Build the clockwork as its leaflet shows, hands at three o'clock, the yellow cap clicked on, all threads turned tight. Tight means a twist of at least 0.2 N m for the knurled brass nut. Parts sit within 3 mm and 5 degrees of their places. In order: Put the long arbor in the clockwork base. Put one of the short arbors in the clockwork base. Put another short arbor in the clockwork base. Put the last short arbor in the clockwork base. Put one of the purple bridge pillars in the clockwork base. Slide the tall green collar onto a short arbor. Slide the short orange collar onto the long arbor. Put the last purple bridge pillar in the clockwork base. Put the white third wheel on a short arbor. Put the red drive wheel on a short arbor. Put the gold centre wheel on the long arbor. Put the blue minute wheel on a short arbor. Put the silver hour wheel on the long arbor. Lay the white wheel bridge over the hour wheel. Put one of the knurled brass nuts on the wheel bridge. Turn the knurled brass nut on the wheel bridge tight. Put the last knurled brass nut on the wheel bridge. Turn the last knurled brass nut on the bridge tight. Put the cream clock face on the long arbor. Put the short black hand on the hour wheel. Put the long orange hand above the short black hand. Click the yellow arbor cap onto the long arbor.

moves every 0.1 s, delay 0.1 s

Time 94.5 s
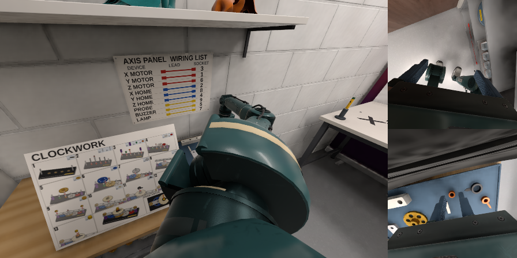C534 R549627422499600500593500536030e559562348 L433666222492599509517493598110e465615147 E428534

R500509500
hold
hold
R500500500500500500470
hold
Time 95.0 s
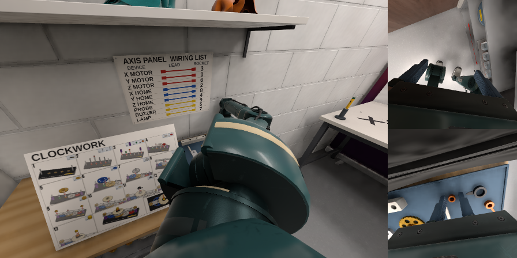C534 R549632422499600500593501536030e558563348 L433666222492599509517493598110e465615147 E428534

hold
hold
hold
hold
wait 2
R500491500
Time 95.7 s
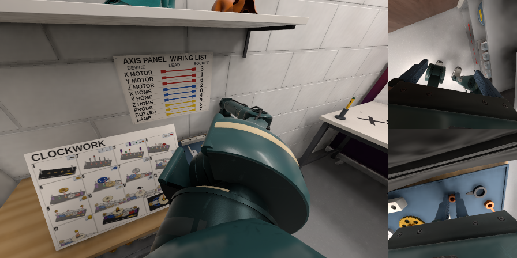C534 R549632422499600500593501536015e558563348 L433666222492599509517493598110e465615147 E428534

R497481499
R487475494
R475474489
R463477484
R455482481
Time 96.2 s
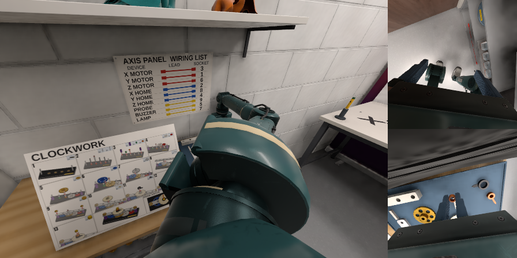C534 R542622419499600501593501536015e561561346 L433666222492599509517493598110e465615147 E428534

R451485479e501502498
R450487479
R450488478
R450488478
R449487479
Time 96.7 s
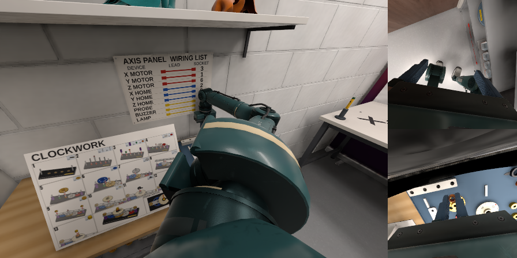C534 R517614408499600501593501536015e562560346 L433666222492599509517493598110e465615147 E428534

R450487479
R451488479e482494512
R452488479
R455489481
R461490483
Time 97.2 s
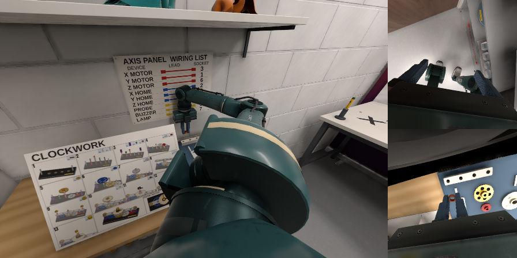C534 R491608397499600500593501536015e554556352 L433666222492599509517493598110e465615147 E428534

R472493488
R481495492
R490498496
hold
hold
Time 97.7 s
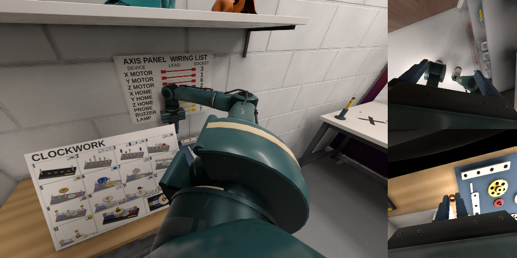C534 R480605392499600500593501536015e546551356 L433666222492599509517493598110e465615147 E428534

hold
B503502500
B510508500
B520517499
B530525499
B537530499
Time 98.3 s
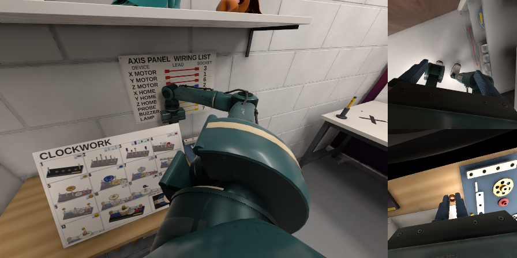C534 R480605392498600500593502536015e546551356 L433666222492599509517493598110e464615147 E428534

B539531499
B537530498
B531526498
B523519499
B513511500
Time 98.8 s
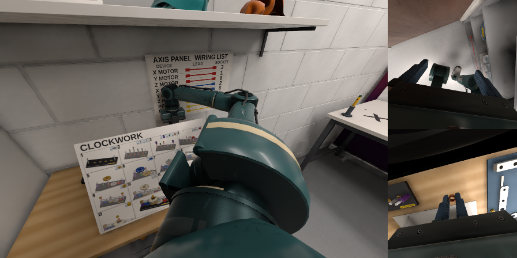C534 R480605392499600500593501536015e547551356 L433666222492599509517493598110e465615147 E428534

hold
hold
hold
hold
hold
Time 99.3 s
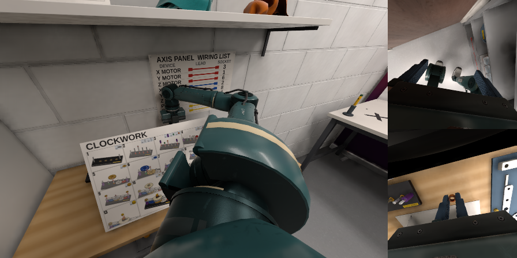C534 R480605392499600500593501536015e546551356 L433666222492599509517493598110e465615147 E428534

hold
R494489498
R487478495
R478477490
R470484487
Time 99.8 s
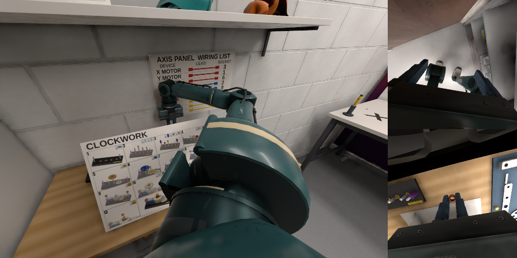C534 R476599391499600500593501536015e545550357 L433666222492599509517493598110e465615147 E428534

R460493483
R452500480
R448503478
R448503477
R448502477e454478501
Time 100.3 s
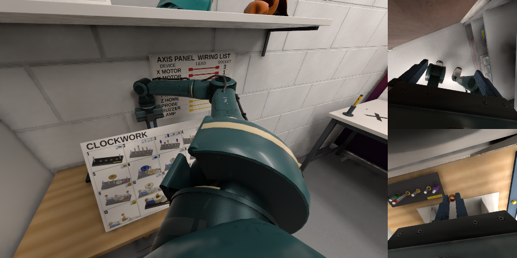C534 R453597381499600500593501536015e529540361 L433666222492599509517493598110e465615147 E428534

R448502478e451481498
R447501479
R448504478
R447505478500499501500
R450507478
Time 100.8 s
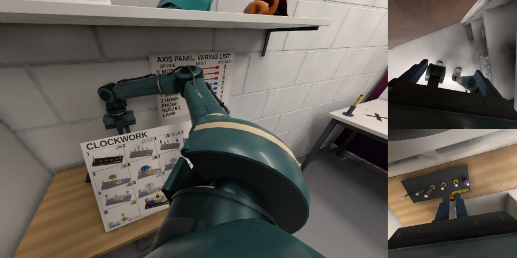C534 R429598371499600500593501536015e503532359 L433666222492599509517493598110e465615147 E428534

R457512481
R468517487e467503486
R483518494e480505492
R494514498
R500509500
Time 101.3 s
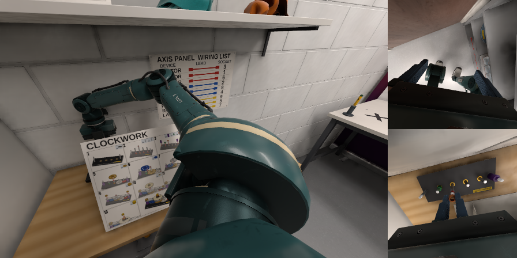C534 R409606362499600499593501537015e483534353 L433666222492599509517493598110e465615147 E428534

hold
hold
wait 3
R501500500
hold
hold
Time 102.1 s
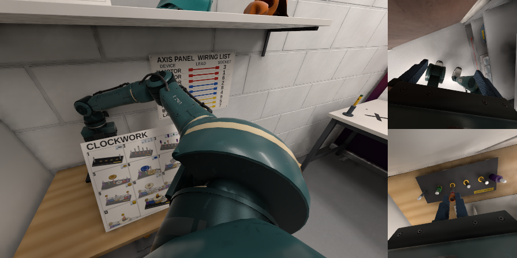C534 R409607362499600500593502537015e483535353 L433666222492599509517493598110e465615147 E428534

hold
R500502500
R500504500
R499506500
R499509500
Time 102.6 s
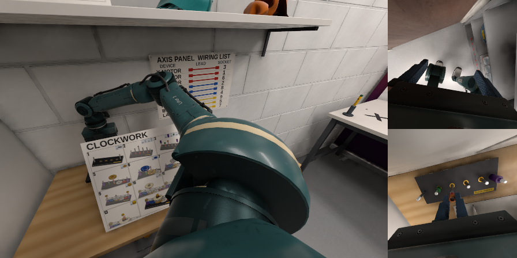C534 R410608362499600500593501537015e483535353 L433666222492599509517493598110e465615147 E428534

R500516500
R501524500
R500529500
R500529500
R500529500
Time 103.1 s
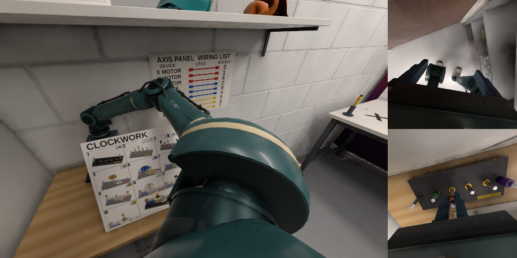C534 R409618362499600499593501537015e481540353 L433666222492599509517493598110e465615147 E428534

R500527500e492512496
R500519500e494507497
R500510500
R500503500500500500500
R500502500
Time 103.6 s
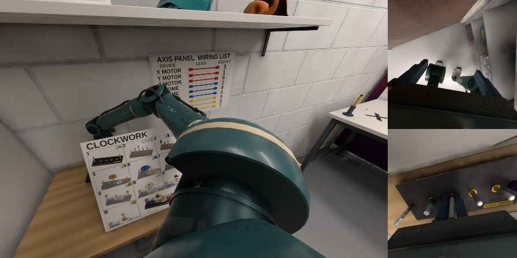C534 R409629362499600500593501537015e478544351 L433666222492599509517493598110e465615147 E428534

hold
hold
hold
R500501500500500500511
hold
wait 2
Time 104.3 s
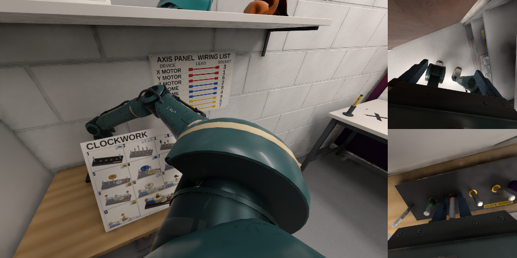C534 R409629362499600499593501537026e478545351 L433666222492599509517493598110e465615147 E428534

R500497500
R500488500
R500477500
R500466500
R500461500
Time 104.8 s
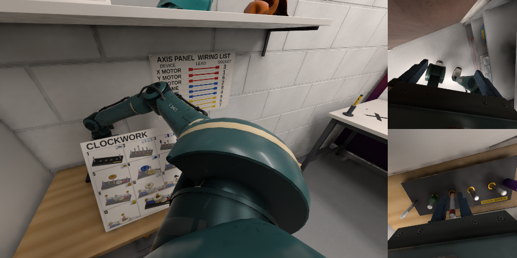C534 R409622362499600500593501537026e480542352 L433666222492599509517493598110e465615147 E428534

R500459500e506481502
R502460501500500500507e507481502
R514467506500501500500e516482506
R528475512500502499500e530488511
R542484517500503499500e542494515
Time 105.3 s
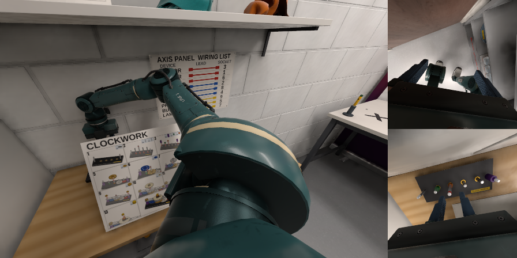C534 R413603364499600500593501536033e485533354 L433666222492599509517493598110e465615147 E428534

R548489520500504500500
R552493521500504500500
R552496521499503500500
R553497522499503499500
R552497522500504499500
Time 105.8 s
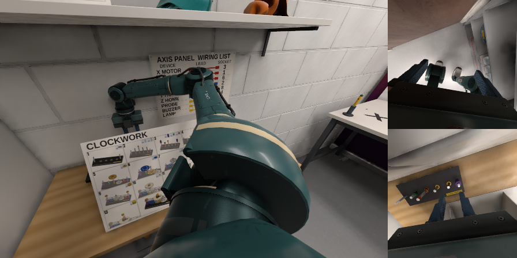C534 R439599374498600500595502531033e510534361 L433666222492599509517493598110e465615147 E428534

R551496521500504499500
R552496521500503500500
R552497521500503500500
R553497521500503499500
R552497522500503499500
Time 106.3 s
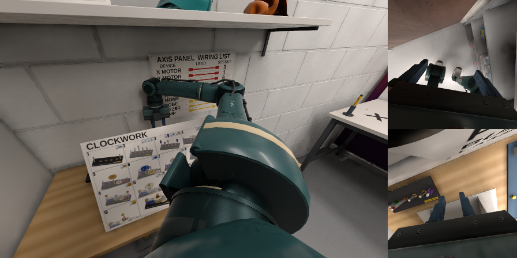C534 R466597385498600500597502525033e535544360 L433666222492599509517493598110e465615147 E428534

R552499522500504499500
R553501521500504499500
R553502519500503499500
R553504518500503500500e526519484
R553507516500504500500e524519483
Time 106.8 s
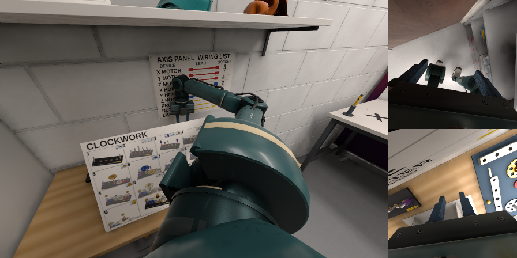C534 R491597395499600500598501519033e553554353 L433666222492599509517493598110e465615147 E428534

R554509515500504500500
R554510514501503499500
R554511512501503499500e522501484
R554511511500504499500
R555511510500504500500
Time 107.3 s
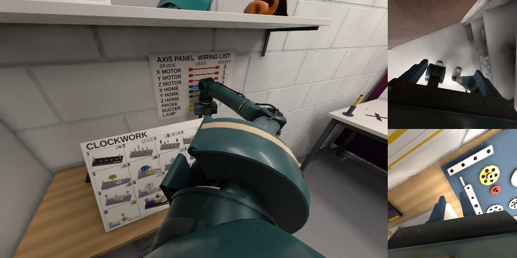C534 R522602403499600500599501513033e565560344 L433666222492599509517493598110e465615147 E428534

R555512508500503500500
R555512506500503500500
R554511505500504499500e512504486
R555511504501504499500e510505488
R555512505501503500500
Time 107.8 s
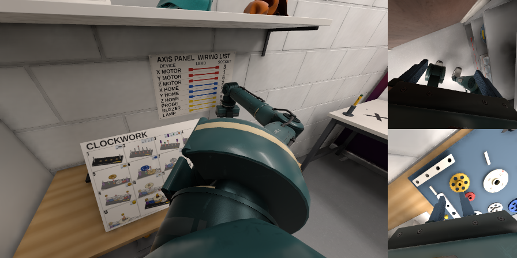C534 R550608407499600500600501506033e573561336 L433666222492599509517493598110e465615147 E428534

R555512504500503500500
R554512504500504499500
R549510504
R543509504501503500500
R533506503
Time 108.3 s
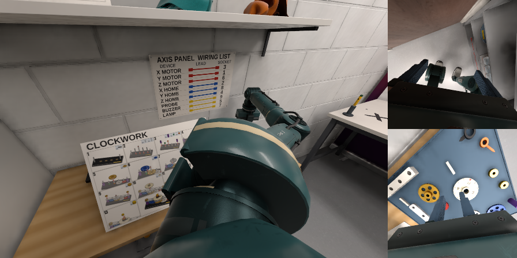C534 R578614409498600500600502501033e576561333 L433666222492599509517493598110e465615147 E428534

R522504502
R511502501500501499500
hold
hold
hold
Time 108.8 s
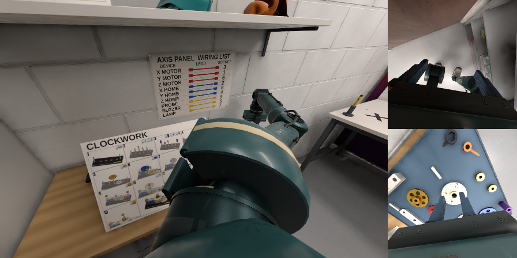C534 R586616409498600501600502498033e575560335 L433666222492599509517493598110e465615147 E428534

B496501500
B486503500
B472507501
B458511501
B447514501
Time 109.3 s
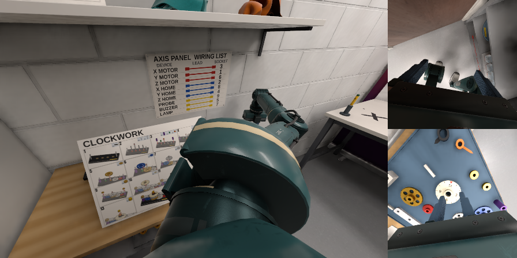C534 R586616409499600500600501498033e573560335 L433666222492599509517493598110e463615148 E428534

B441515501
B440515501
B444514501
B450513500
B462510500
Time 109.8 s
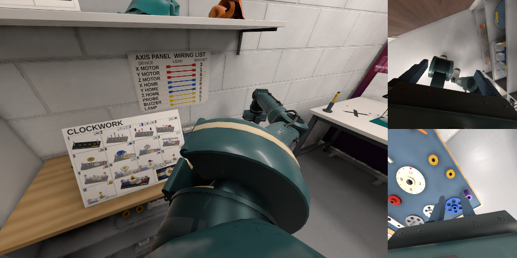C534 R586616409499600501600501498033e572560336 L433666222492599509517493598110e462615149 E428534

B476507500
B491503501
hold
hold
hold
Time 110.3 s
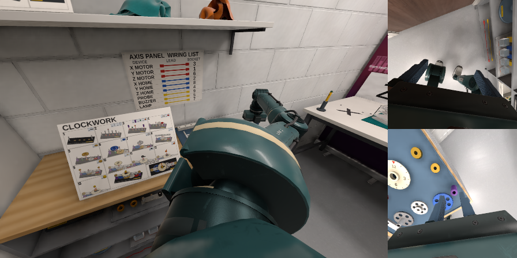C534 R586616409498600501600502498033e575560335 L433666222492599509517493598110e465615147 E428534

hold
hold
R500501500
R503505498
R505509497
R505507497
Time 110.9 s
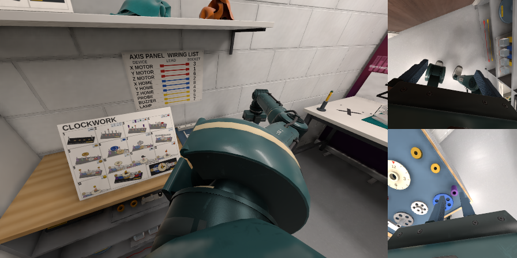C534 R586616409499600501600501498033e575560334 L433666222492599509517493598110e465615147 E428534

R502503499
hold
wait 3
R499500500
hold
R499500500
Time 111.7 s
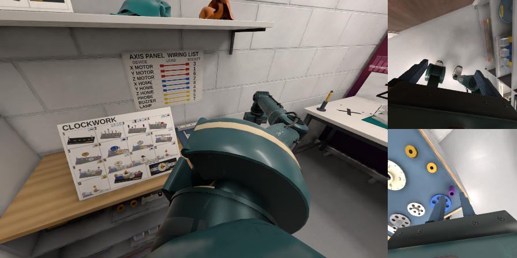C534 R587619408499600501600501498033e575561334 L433666222492599509517493598110e465615147 E428534

hold
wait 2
R500507500
R500514500
R500521500
R500521500
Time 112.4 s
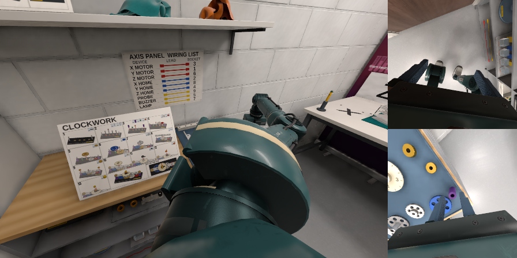C534 R587622408499600501600501498033e574562334 L433666222492599509517493598110e465615147 E428534

R500516500
R500509500
R500504500
hold
hold
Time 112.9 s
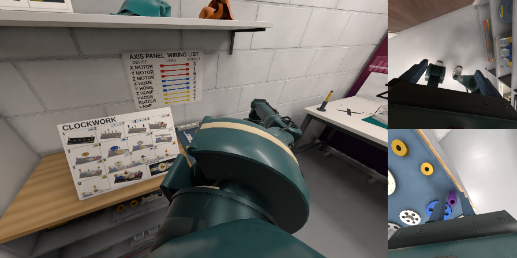C534 R587628408499600501600501498033e573565335 L433666222492599509517493598110e465615147 E428534

R500500500500500500467
hold
hold
hold
hold
hold
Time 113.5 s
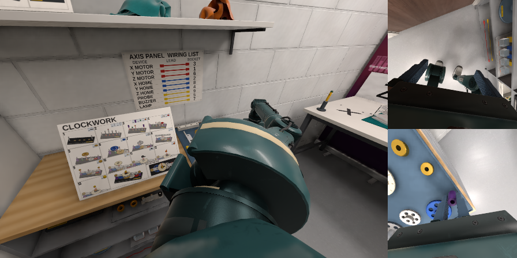C534 R587628408499600501600501498019e573565335 L433666222492599509517493598110e465615147 E428534

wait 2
R500489500
R500479500
R500475500
R500479500
R500486500
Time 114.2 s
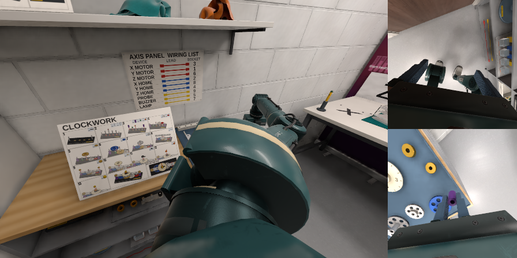C534 R587622408499600501600501498019e574563334 L433666222492599509517493598110e465615147 E428534

R500493500
hold
hold
hold
B504499500
B514498500
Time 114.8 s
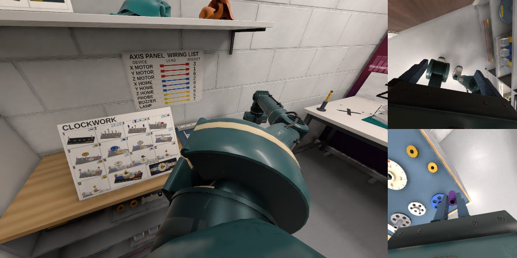C534 R587618408499600501600501498019e575561334 L433666222492599509517493598110e465615147 E428534

B528496500
B541495500
B552493500
B559492499
B563491499
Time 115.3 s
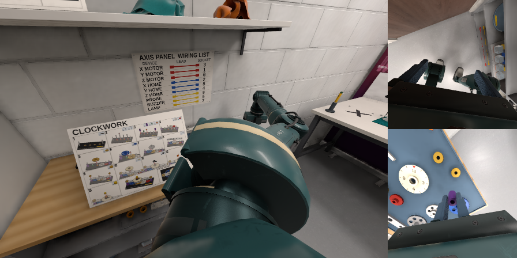C534 R587618408499600501600501498019e578561333 L433666222492599509517493598110e467615146 E428534

B563491500
B558492500
B548494500
B537495500
B523497500
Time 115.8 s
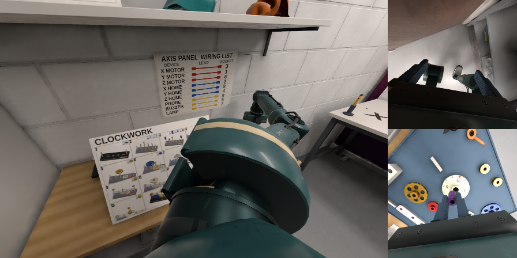C534 R587618408499600500600501498019e575561334 L433666222492599509517493598110e465615147 E428534

hold
hold
R499499499 B500500500
R487497500
R472493500
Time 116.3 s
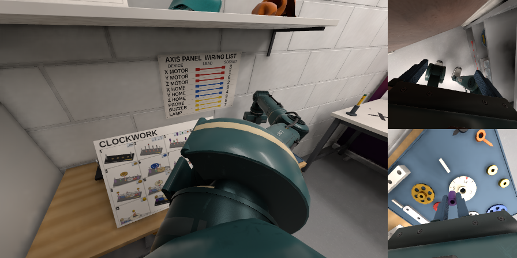C534 R586618408498600501600502498019e575561334 L433666222492599509517493598110e465615147 E428534

R460489499
R452487498
R445486498
R444486498
R444486498
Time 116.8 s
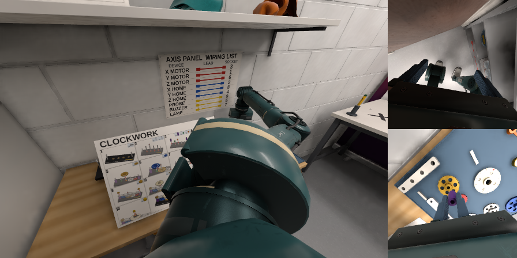C534 R563612408499600501600501498019e576562333 L433666222492599509517493598110e465615147 E428534

R444486497
R445486496e488499513
R445485494e486500514
R446485493e485498515
R446486491e484495516
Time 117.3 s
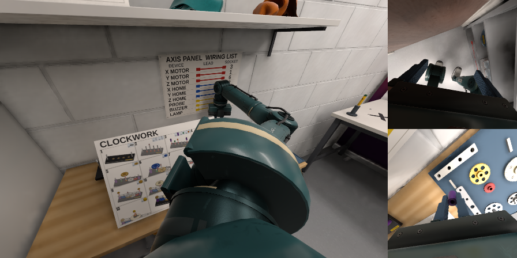C534 R534604405499600500600501498019e570561339 L433666222492599509517493598110e465615147 E428534

R446487489e483494516
R446488488e481491517
R446489486e480490517
R446490484e478490517
R447492483e477490516
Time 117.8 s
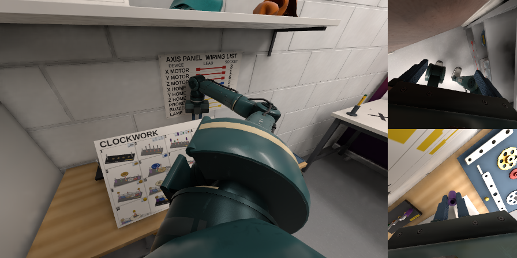C534 R509598400499600500600501498019e561557347 L433666222492599509517493598110e465615147 E428534

R447493482
R447494480
R447495479
R447495478
R448496479
